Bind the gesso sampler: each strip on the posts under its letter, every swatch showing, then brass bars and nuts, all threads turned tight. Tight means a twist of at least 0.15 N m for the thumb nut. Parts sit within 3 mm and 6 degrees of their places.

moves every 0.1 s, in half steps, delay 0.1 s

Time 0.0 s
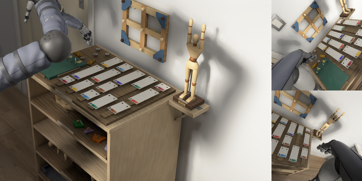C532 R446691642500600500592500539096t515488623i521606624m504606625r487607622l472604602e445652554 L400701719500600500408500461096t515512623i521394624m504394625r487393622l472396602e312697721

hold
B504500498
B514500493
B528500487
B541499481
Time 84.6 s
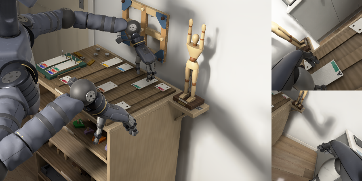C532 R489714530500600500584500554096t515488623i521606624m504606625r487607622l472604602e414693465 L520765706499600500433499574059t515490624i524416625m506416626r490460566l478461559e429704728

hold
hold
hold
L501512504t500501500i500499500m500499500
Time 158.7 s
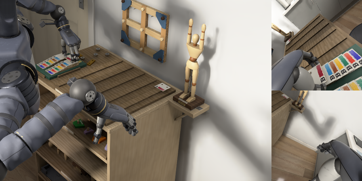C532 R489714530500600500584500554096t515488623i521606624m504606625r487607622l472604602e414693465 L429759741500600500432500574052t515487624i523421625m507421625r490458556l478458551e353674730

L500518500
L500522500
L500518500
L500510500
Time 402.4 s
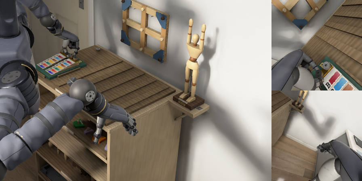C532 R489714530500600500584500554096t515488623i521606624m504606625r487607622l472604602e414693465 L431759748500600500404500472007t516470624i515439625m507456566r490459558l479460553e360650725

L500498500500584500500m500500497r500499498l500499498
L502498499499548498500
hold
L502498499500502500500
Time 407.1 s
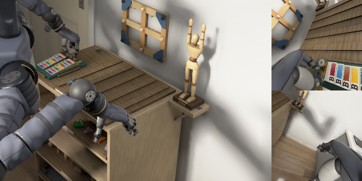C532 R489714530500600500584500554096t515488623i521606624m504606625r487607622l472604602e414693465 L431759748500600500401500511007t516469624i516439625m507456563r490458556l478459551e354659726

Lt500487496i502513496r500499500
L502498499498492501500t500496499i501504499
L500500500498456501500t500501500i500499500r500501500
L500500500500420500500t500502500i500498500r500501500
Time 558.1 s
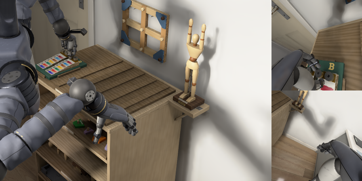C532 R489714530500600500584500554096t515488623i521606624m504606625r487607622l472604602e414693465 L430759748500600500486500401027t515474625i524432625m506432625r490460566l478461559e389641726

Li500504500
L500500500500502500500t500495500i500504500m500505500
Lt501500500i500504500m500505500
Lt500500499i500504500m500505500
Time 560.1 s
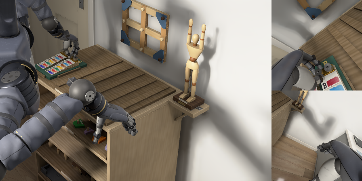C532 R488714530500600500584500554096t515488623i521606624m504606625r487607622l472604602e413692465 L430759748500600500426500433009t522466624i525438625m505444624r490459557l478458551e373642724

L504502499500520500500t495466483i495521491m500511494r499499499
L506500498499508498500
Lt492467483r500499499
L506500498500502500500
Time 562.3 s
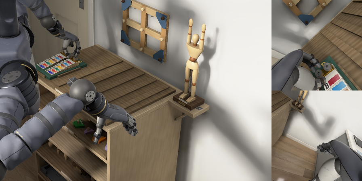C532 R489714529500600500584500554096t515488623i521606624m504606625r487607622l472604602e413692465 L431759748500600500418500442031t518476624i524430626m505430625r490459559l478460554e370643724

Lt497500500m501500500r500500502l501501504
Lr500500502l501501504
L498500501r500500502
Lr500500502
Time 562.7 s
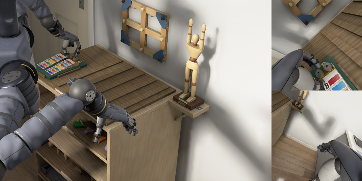C532 R489714530500600500584500554096t515488623i521606624m504606625r487607622l472604602e413692465 L430759748500600500418500442031t515476624i523430626m506430625r490459563l479461559e370643724

Lr500500502l500500501
Lr500500502
Lr500500502
L500494500500498500500
L500482500500496500500r500501501
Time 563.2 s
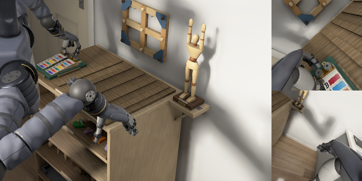C532 R489714530500600500584500554096t515488623i521606624m504606625r487607622l472604602e413692465 L430758748500600500419500441031t515476624i523430626m506430625r490459565l479461559e369643724

L508474491500488500500
L520476477500474500500e552462485
L527486471500468500500e566468491
L524500474500472500500e554486499
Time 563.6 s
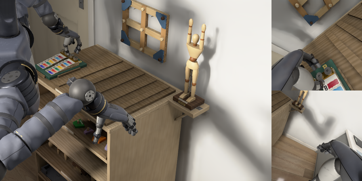C532 R489714530500600500584500554096t515488623i521606624m504606625r487607622l472604602e413693465 L434754744500600500429500429031t515476624i523430626m506430625r490460566l479461559e378636721

L514506483500482500500
L504504493500492500500
hold
L500500500
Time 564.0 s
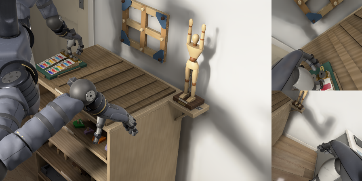C532 R489714530500600500584500554096t515488623i521606624m504606625r487607622l472604602e414693465 L435755742500600500436500423031t515476624i523430626m506430625r490460566l479461559e383636721

hold
hold
hold
L502500499
hold
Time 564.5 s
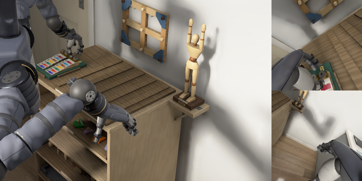C532 R489714530500600500584500554096t515488623i521606624m504606625r487607622l472604602e414693465 L436755742500600500435500424031t515476624i523430626m506430625r490460566l479461559e383636721

hold
hold
L500506500
L500514500
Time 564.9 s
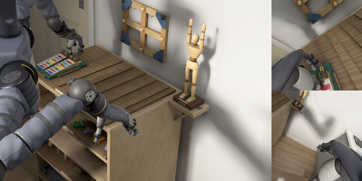C532 R489714530500600500584500554096t515488623i521606624m504606625r487607622l472604602e414693465 L436755742500600500435500424031t515476624i523430626m506430625r490460566l479461559e383636722

L500518500
L500516500
L500512500
L500508500
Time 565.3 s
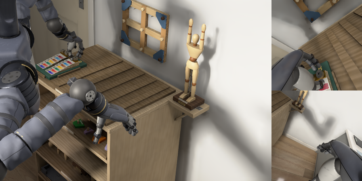C532 R489714530500600500584500554096t515488623i521606624m504606625r487607622l472604602e414693465 L436759742500600500435500424031t515476624i523430626m506430625r490460566l479461559e383640724

hold
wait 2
Lt500496500i500506499m500504500
hold
Lt500496500i500505500m500504500
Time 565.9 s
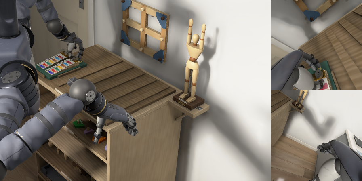C532 R489714530500600500584500554096t515488623i521606624m504606625r487607622l472604602e414693465 L436759742500600500435500424025t515473624i523435625m506433625r490460566l479461559e383640725

L498500501500502500500t500497500i500503500m500504500
Lt500497500i500504500m500504500
L500500500t500497500i500505500m500504500
L500500500500502500500t500496500i500499500m500504500
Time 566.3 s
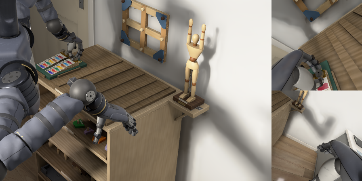C532 R489714530500600500584500554096t515488623i521606624m504606625r487607622l472604602e414693465 L436759742500600500435500424018t515471624i524437625m506437625r490460566l479461559e383640725

L500500500500504500500t500501500m500504500
L500502500500516500500m500505500
L500502500500528500500t501487496i499508498m500505498r500500499l500500499
L500500500498532501500t502476492i498513496m499508495r500500497l501500497
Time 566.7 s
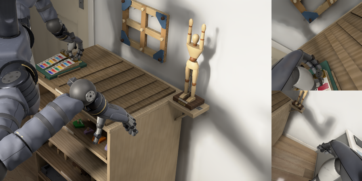C532 R489714530500600500584500554096t515488623i521606624m504606625r487607622l472604602e414693465 L436759742500600500429500430018t515471624i524436625m506441626r490460566l479461559e379641725

L499500498498532501500t501481494i499510497m499505496
L502500499500534500500t501479493i498511497m500507497r500500497l501499497
L502500499499534498500t501476491i498513496m500509496r500500497l501499497
L502500499499534498500t500472489i498515495m500511495r500500497
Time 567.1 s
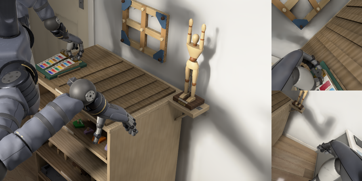C532 R489714530500600500584500554096t515488623i521606624m504606625r487607622l472604602e414693465 L436759742500600500413500450013t518468624i524439625m506442624r490460562l479461556e372644725

L502500499500534500500t499469486i497517493m500512494r500500497l500500498
L501500498500534500500t499466483i497519492m500513493r500500497l500500498
L503502497500534500500t497465482i496520491r500499497l500500498
L503502497500534500500t496465483i496520492l500499498
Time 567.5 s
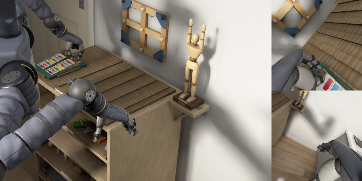C532 R489714530500600500584500554096t515488623i521606624m504606625r487607622l472604602e414693465 L436759742500600500404500473011t522467624i525438625m506443624r491460558l479460553e365649726

L503500495500532500500t495465483
L503500495500522500500t493466483i497521492m499511494r499499499l500499499
hold
L503500495500504500500
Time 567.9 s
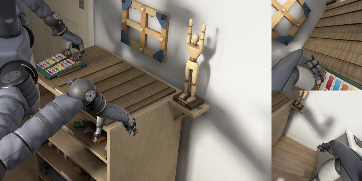C532 R489714530500600500584500554096t515488623i521606624m504606625r487607622l472604602e414693465 L436759743500600500400500491011t523466624i523437625m506444623r490459557l479459551e361652726

Lt491466483i498522491r500498499l500499500
hold
L503500495498502501500t490466483
hold
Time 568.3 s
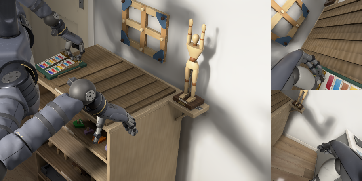C532 R489714530500600500584500554096t515488623i521606624m504606625r487607622l472604602e414693465 L436759743500600500400500492011t522466623i526438625m506444623r490457556l478458551e361652726

L503500495500504500500t490466483i495520492
hold
hold
Lt490466483
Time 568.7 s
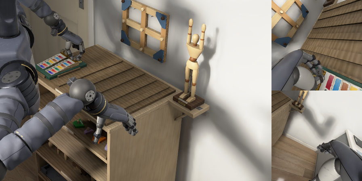C532 R489714530500600500584500554096t515488623i521606624m504606625r487607622l472604602e414693465 L436759742500600500400500493011t520466624i527438625m506443624r490457556l478458551e361652726

hold
hold
Lt496482494i497510497m500506498
Lt502500500i500501500m500501500
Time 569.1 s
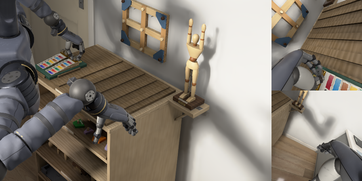C532 R489714530500600500584500554096t515488623i521606624m504606625r487607622l472604602e414693465 L436759743500600501400500493009t511464623i527438625m506444623r490457556l478458551e361652726

L503500495498500499500t509503501i500498500m500498500
L503500495498492499500t508503500i500497500m500497500
L502500493500460500500t505502500i500496500m500495500
L503498495500426500500t502504500i499495500m500492501r500501502l500501501
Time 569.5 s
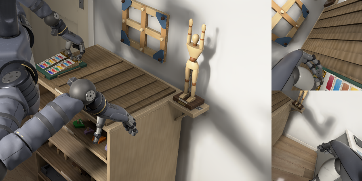C532 R488714530500600500584500554096t515488623i521606624m504606625r487607622l472604602e414693465 L436759742500600500402500481018t519471624i527435626m506440624r490457556l478458551e364650726

L503496497500406500500t498504500i498497500m500491501r500503503l500500503
L502498499500398500500t496503500m501494501r500502506l500501503
L496502499501426502500i498500500r500501504l501502506
L494502500501470502500t498500500
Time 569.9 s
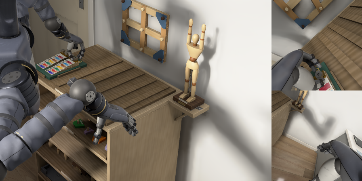C532 R489714529500600500584500554096t515488623i521606624m504606625r487607622l472604602e413693465 L436759742500600500431500428027t517474624i525432626m506432625r490460561l478459554e381641725

L498500501500494500500r500500502l500500503
L500498500r500500502l500500502
Lt499499500i500502500m500501500r500500504
Lt499496500i500506500m500504500
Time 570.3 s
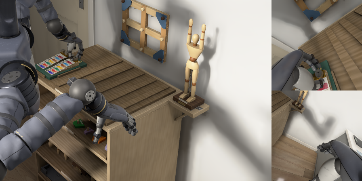C532 R489714530500600500584500554096t515488623i521606624m504606625r487607622l472604602e414693465 L436759742500600500436500423027t516474624i524432626m507432625r490460563l478460559e381641725

hold
L500500500500502500500t500496500i500506500m500504500
Lt500496500i500506500m500504500
Lt500501500i500501499m500504500
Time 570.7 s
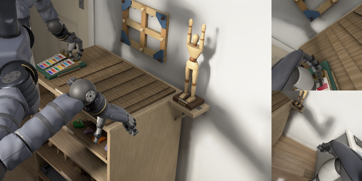C532 R489714530500600500584500554096t515488623i521606624m504606625r487607622l472604602e414693465 L436759742500600500435500424019t515471624i524438626m507437625r490460566l478461559e381641725

L500500500500502500500m500504500
Lt500497499i499504499m500501500
L498500501500502500500t502481495i498512497m499507497r500500498l501500499
L500500500500512500500t503469488i497518494m499513493r500500497l501500497
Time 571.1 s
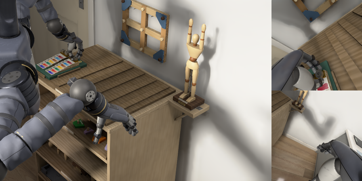C532 R489714530500600500584500554096t515488623i521606624m504606625r487607622l472604602e414693465 L436759742500600500434500425016t515470624i524440626m506440625r490460566l479461559e381641725

L500500500500524500500t504466485i496519492m499515492r500500497
L500500500500532500500t505468486m499513493r500500497l501500497e479504500
L500500500500534500500t504474490i497517494m499510496r500500497
L500500500500534500500t503474490m500509496r500500497l500500498
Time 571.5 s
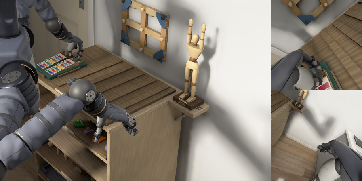C532 R489714530500600500584500554096t515488623i521606624m504606625r487607622l472604602e413692465 L436759742500600500421500438013t515468624i522439626m505442624r490460562l479460556e376642725

L500500500500534500500r500500497l500500498
L500502500500534500500t500471488i497520492m500509495l500500498
L499502498500532500500t499467486i496522491m500510495r500499497l500499498
L499502498500532500500t499464483i496524490m500512494l500499498
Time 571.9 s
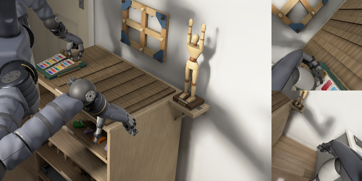C532 R489714530500600500584500554096t515488623i521606624m504606625r487607622l472604602e413693465 L436759742500600500408500460012t518468624i523439626m505443624r490460559l479460553e369645725

L500502500500534500500i497525489
L500502500500534500500t498465483i499526488r499499499l500499499
L501502498498534501500t496465483m500511494
L501502498498524501500
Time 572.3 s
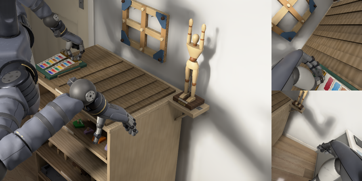C532 R489714530500600500584500554096t515488623i521606624m504606625r487607622l472604602e413693465 L436759742500600500401500484011t522467624i523438626m506444624r490459557l478459551e362651726

L501502496500512500500t492466483m500509495r500498499
hold
L501500496500502500500t490466483
hold
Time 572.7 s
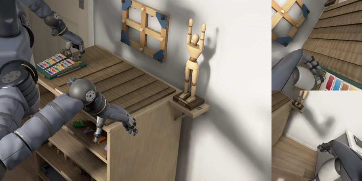C532 R489714530500600500584500554096t515488623i521606624m504606625r487607622l472604602e413693465 L436759742500600500400500492010t523466624i522438626m505445623r490457556l478459551e361652726

L501500496500502500500t488467483
hold
L501502496498502501500
L501500498498504501500t487467483
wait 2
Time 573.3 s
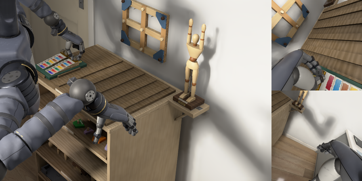C532 R489714530500600500584500554096t515488623i521606624m504606625r487607622l472604602e413693465 L436759742500600500400500494010t522466624i522438626m505445623r490457556l478459551e361653726

Lt493476490i499519493m500505497
L501500496500500500500t497494499i500504499m500501500
Lt500501500i499499500m500499500
L503502495500492500500t500502500i499498500m500497500
L503500495500456500500t499503500i499497500m500496500
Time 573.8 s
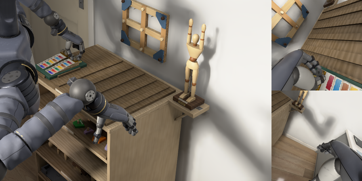C532 R489714530500600500584500554096t515488623i521606624m504606625r487607622l472604602e413693465 L436759742500600500400500491014t523469624i522436626m505444623r490457556l478459551e361652726

L503498495500420500500t498504500i499495500m500492501r500501501l500500501
L503496497500400500500t495506500i501496499m501490501r500502504e604436492
L500498500500398500500t494504500m501490501r500501503l501502505
L496500499501432502500t495501500i502500499m501495501r500501506l500501503
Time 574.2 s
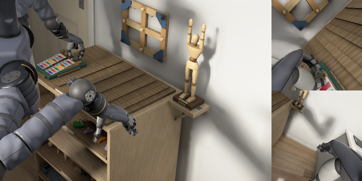C532 R489714529500600500584500554096t515488623i521606624m504606625r487607622l472604602e413692465 L437759742501600500427500431028t518475624i522432626m506433624r490459559l478459553e380641725

Lm501499501r500501505l501503504
Lr500500504l501502503
Lt499500500m500501500r500500502
Lt499498500i500503500m500503500r500500503l500499503
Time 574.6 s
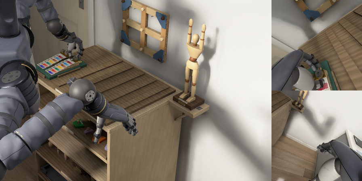C532 R488714530500600500584500554096t515488623i521606624m504606625r487607622l472604602e413692465 L436759742500600500435500424028t516474624i524432625m507432625r490459564l479462558e383640725

Lt499496500i500504500m500505500l500499502
Li500504500m500505500
Lt500497500i500504500m500505500
L498500501500502500500t500499500i500504500m500505500
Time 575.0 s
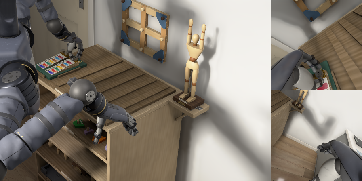C532 R489714530500600500584500554096t515488623i521606624m504606625r487607622l472604602e413692465 L436759742500600500435500424019t515471624i524437625m506438626r490459566l479461560e383640725

Lt500501500i500504500m500505500
L500502500t500495499i500502499m500503499r500500499
L500502500500502500500t502480494i499508497m499508496r500500497l500500498
L499500498500504500500t504467486i497514494m499514492l501500497
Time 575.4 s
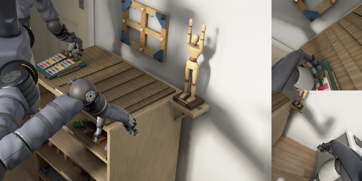C532 R489714530500600500584500554096t515488623i521606624m504606625r487607622l472604602e413692465 L436759742500600500434500425015t515470624i524439625m506440625r490459565l479461559e382640725

L500500500500514500500t504471488i498513495m499513493r500500497
L502500499500526500500t504475490m499513494r500500497l501499497
L502500499500532500500t504473489i498514495r500500497
L502500499500534500500r500500497l500500498
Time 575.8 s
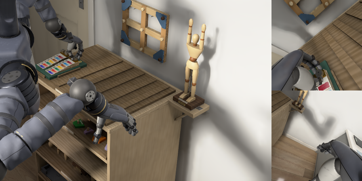C532 R489714530500600500584500554096t515488623i521606624m504606625r487607622l472604602e413692465 L436759742500600500423500436013t516468624i524439625m505442624r490459561l479460555e378641725

L502500499500534500500t503470487i497516494m500513494r500500497l500500498
L501500498499534498500t503466484i497519493m500513493l500500498
L501500498499534498500t502465483i497520492m500513493r500499497l500499498
L501502498500534500500
